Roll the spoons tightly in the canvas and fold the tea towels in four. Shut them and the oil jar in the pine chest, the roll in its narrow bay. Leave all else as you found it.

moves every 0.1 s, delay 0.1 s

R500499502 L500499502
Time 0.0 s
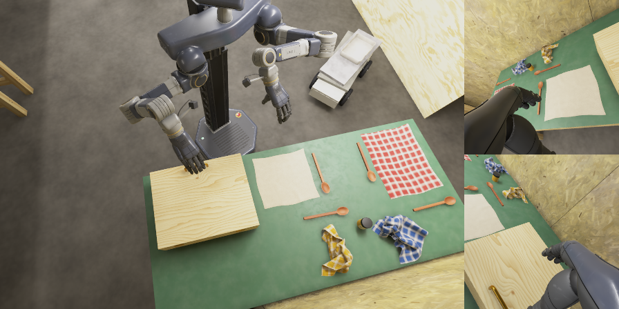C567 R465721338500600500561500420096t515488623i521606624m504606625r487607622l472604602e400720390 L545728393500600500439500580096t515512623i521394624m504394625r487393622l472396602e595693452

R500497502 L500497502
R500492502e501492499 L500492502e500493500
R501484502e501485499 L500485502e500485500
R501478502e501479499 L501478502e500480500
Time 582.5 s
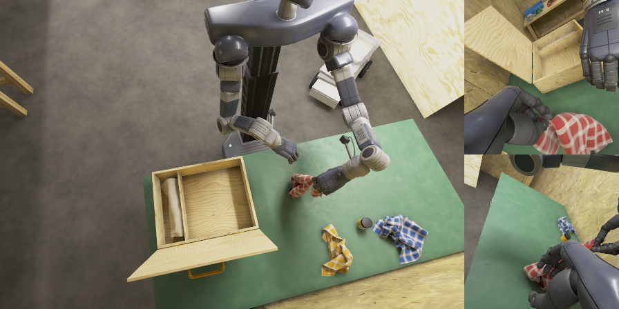C567 R557750354507600503596494471039t515520624i521574625m504574625r487575621l473577610e496758397 L588736318494599508589502547000t518450621i529444626m504451623r488452621l472450609e630725386

R484498499500514499500 L498481497499495501500
R484498500500513499500 L499481496499495502500
R483497500500513499500 L499481496500496502500
R483497500500513499500 L499482496500496501500
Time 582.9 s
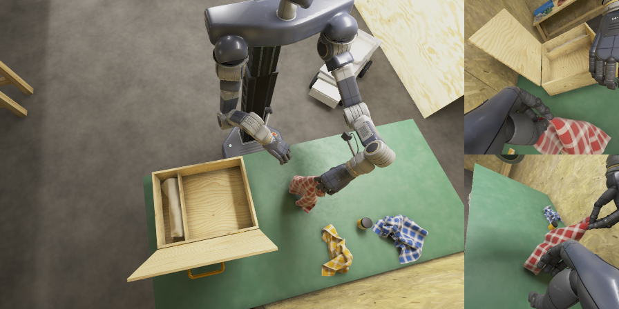C567 R550749353509600501587492452039t515520624i521574625m504574625r487575621l473577610e496759404 L587728315491599507585504553000t518450621i529444626m504451623r488452621l472450609e630721384

R484498500500514498500 L499482497499495501500
R487498499500514498500 L499483498499495501500
R490499499499514499500 L499484499499495501500
R491500499499513499500 L498486499499496501500
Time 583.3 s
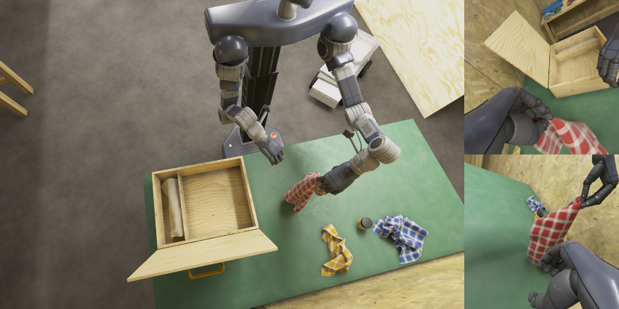C567 R544749352512599499577490437039t515520624i521574625m504574625r487575621l473577610e497760410 L586722314489599506581505558000t518450621i529444626m504451623r488452621l472450609e630719383

R491500500499513499500 L498486498499496501500e503493498
R491499499499514499500 L498485498499495501500
R491499500499514499500 L499486499499495501500
R491499500499513499500 L498486499499495501500
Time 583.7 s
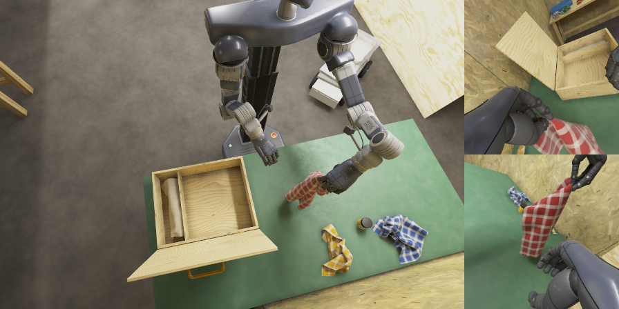C567 R541749352513599495562488422039t515520624i521574625m504574625r487575621l473577610e498760417 L586716313488599504577507563000t518450621i529444626m504451623r488452621l472450609e631716382

R491500500499513499500 L498485499499495501500
R491500499499514499500 L498485498499496501500
R492500499499513499500 L499487499499496501500
R495499500499508499500 L499492500
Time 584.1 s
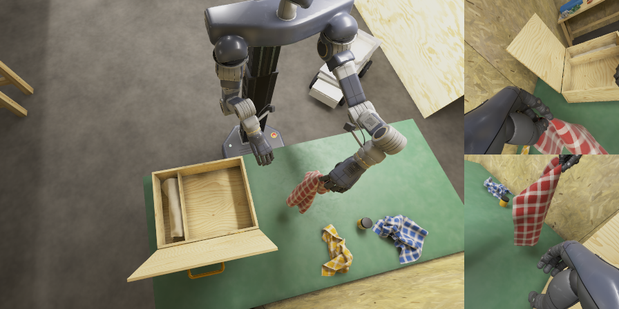C567 R537749351513599491544486411039t515520624i521574625m504574625r487575621l473577610e499760423 L585710311486599501572509568000t518450621i529444626m504451623r488452621l472450609e630714380

hold
R500500501
hold
hold
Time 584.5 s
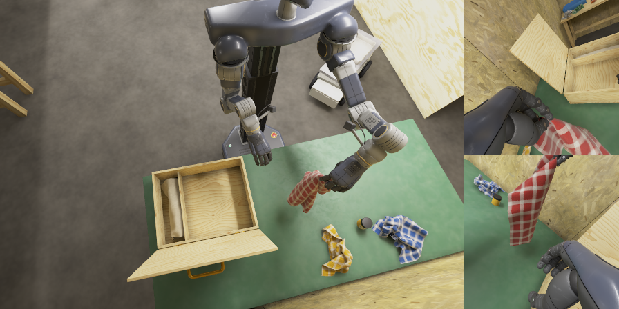C567 R536748350513599490540485410039t515520624i521574625m504574625r487575621l473577610e499760426 L585709311486599501571510569000t518450621i529444626m504451623r488452621l472450609e630713380

hold
R500500502
L500500502
hold
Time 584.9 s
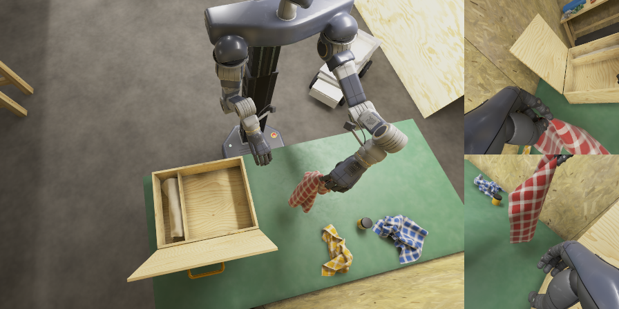C567 R536749351513599490540485410039t515520624i521574625m504574625r487575621l473577610e499760426 L585709311486599501571510569000t518450621i529444626m504451623r488452621l472450609e630713380

hold
hold
hold
hold
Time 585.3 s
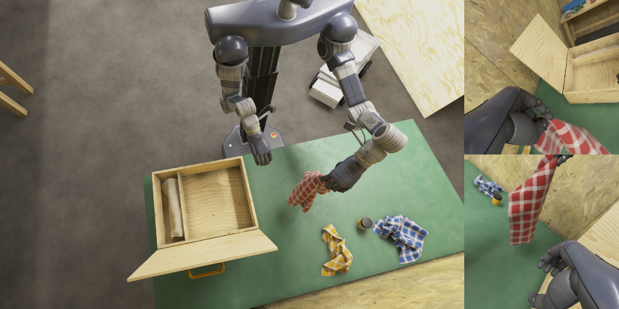C567 R536749351513599490540485410039t515520624i521574625m504574625r487575621l473577610e499760426 L585709311486599501571510569000t518450621i529444626m504451623r488452621l472450609e630713380

hold
hold
hold
L507499505499499500500
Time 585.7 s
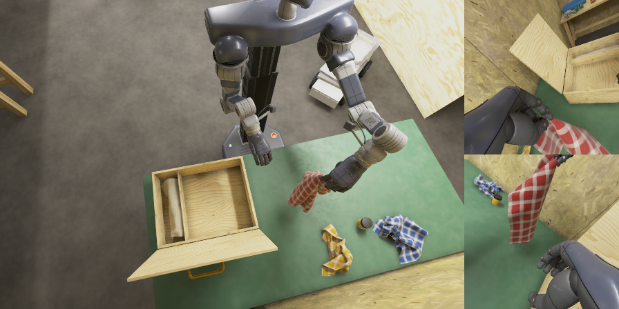C567 R536749351513599490540485410039t515520624i521574625m504574625r487575621l473577610e499760426 L585709311486599501571510569000t518450621i529444626m504451623r488452621l472450609e630713380

L515499509
L524498514500498500500
L531498517
L534498518500498500500
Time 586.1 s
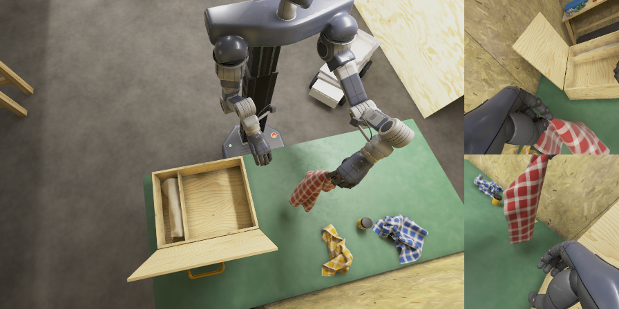C567 R536749351513599490540485410039t515520624i521574625m504574625r487575621l473577610e499760426 L592708315486599500570510571000t518450621i529444626m504451623r488452621l472450609e634715382

L534498518500498500500
L533498518500498500500
L533498518500498500500
L533498518500498500500e520501516
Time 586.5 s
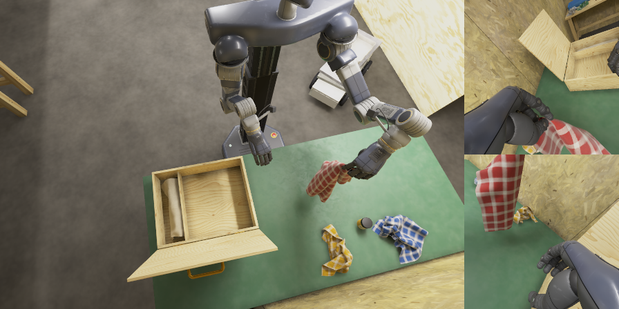C567 R536749351513599490540485410039t515520624i521574625m504574625r487575621l473577610e499760426 L609708324485599499567511573000t518450621i529444626m504451623r488452621l472450609e642719390

L533498518500498500500e526497521
L533499518500498500500e529494524
L533499518500498500500e529493526
L533500518501498500500e525494525
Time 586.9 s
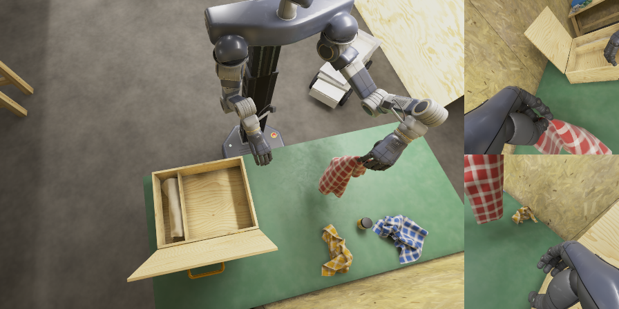C567 R536749351513599490540485410039t515520624i521574625m504574625r487575621l473577610e499760426 L624708331485599498565511575000t518450621i529444626m504451623r488452621l472450609e654717400

L533501518501498500500e518497522
R499500501 L532502518500498500500e517497524
L531502518500498500500e517496525
L532502519500497500500e517495527
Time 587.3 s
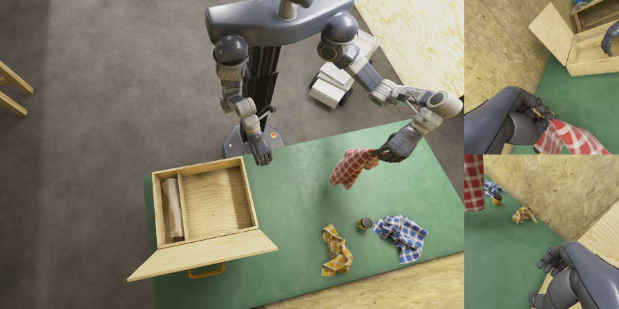C567 R536749351513599490540485410039t515520624i521574625m504574625r487575621l473577610e499760426 L639709339485599498563511577000t518450621i529444626m504451623r488452621l472450609e662715411

L532502518e514495525
L532502518500498499500e510497520
L531503517500498499500e510496520
L529505516500498500500e510495523
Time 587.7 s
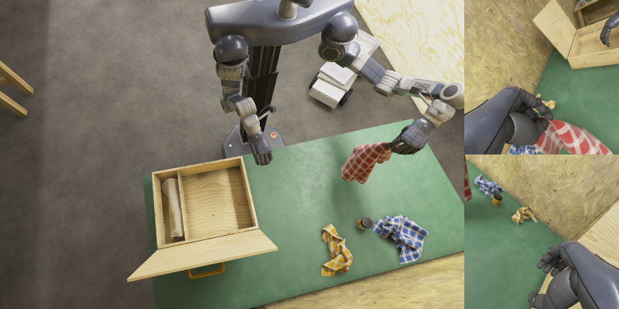C567 R536749351513599490540485410039t515520624i521574625m504574625r487575621l473577610e499760426 L653710346486599497560511579000t518450621i529444626m504451623r488452621l472450609e667714421

L525507515501498500500e506498519
L517512512501498499500e501505513
L509517508e498510509
L498522503501500499500e495514506
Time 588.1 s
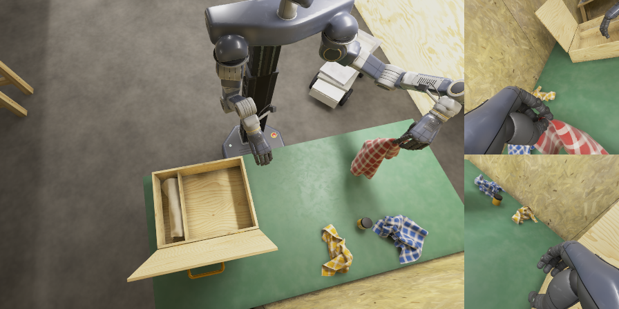C567 R536749351513599490540485410039t515520624i521574625m504574625r487575621l473577610e499760426 L661715351486599498558510581000t518450621i529444626m504451623r488452621l472450609e669714427

L488525499502502499500e493515502
L480526496502504498500e492515499
L475525495501505498500e491515497
L473525494501505499500e491515496
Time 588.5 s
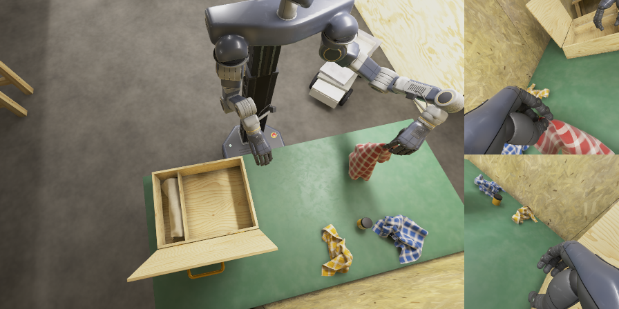C567 R536749351513599490540485410039t515520624i521574625m504574625r487575621l473577610e499760426 L656726350488599501561507579000t518450621i529444626m504451623r488452621l472450609e666720428

L472525494502506499500e491513495
L472525494502506498500
L472524494501505498500
L472524494501505499500
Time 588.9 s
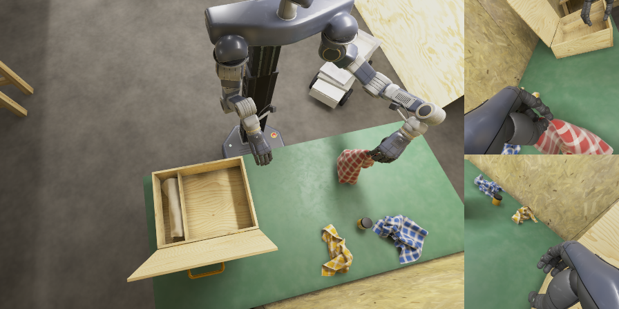C567 R536749351513599490540485410039t515520624i521574625m504574625r487575621l473577610e499760426 L645737347490599504568503573000t518450621i529444626m504451623r488452621l472450609e662726427

L472524493501504499500
L472525493501504498500
L472525494501504498500
L472524494501504498500
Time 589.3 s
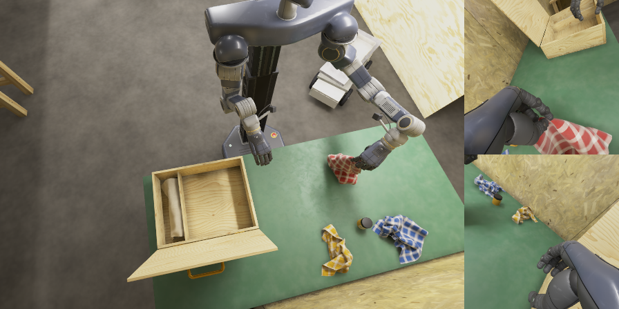C567 R536749351513599490540485410039t515520624i521574625m504574625r487575621l473577610e499760426 L633748344493599507573501568000t518450621i529444626m504451623r488452621l472450609e657732424

L472524494501504498500
L472525494501504499500
L472525494501504499500
L472524494501504498500
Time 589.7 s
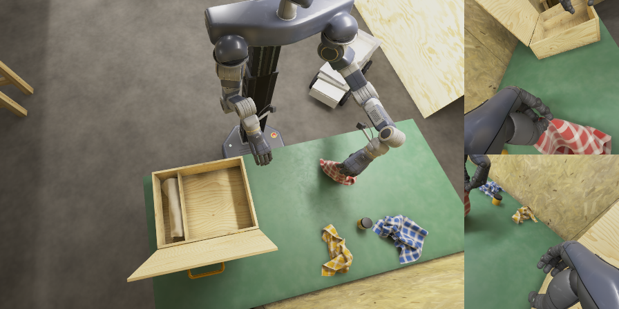C567 R536749351513599490540485410039t515520624i521574625m504574625r487575621l473577610e499760426 L621760341495599509577498564000t518450621i529444626m504451623r488452621l472450609e652736421

L472524494501504498500
L472524494501505499500
L472523493501505499500
L471523493501504498500
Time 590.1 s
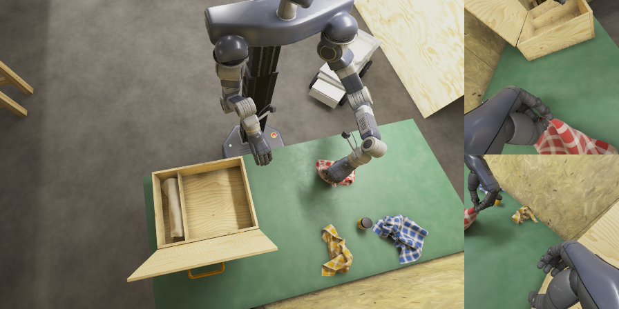C567 R536749351513599490540485410039t515520624i521574625m504574625r487575621l473577610e499760426 L608772337499599512582494557000t518450621i529444626m504451623r488452621l472450609e646739416

L471523494500504498500
L471523494500504499500
L470522494501504499500
L470521494501504499500
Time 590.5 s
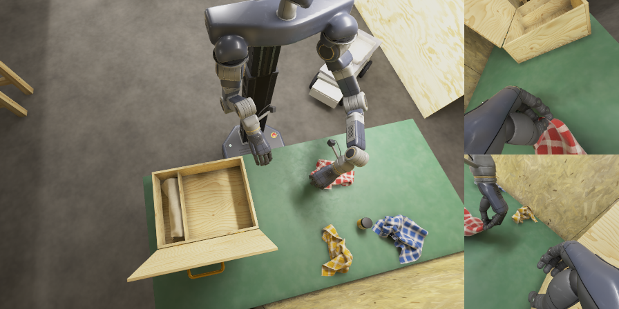C567 R536749351513599490540485410039t515520624i521574625m504574625r487575621l473577610e499760426 L597781335501599513584492553000t518450621i529444626m504450623r488452621l472450609e642741412

L470521493500504498500
L470521493500504498500e487496482
L470519493501504498500
L475514494501504498500
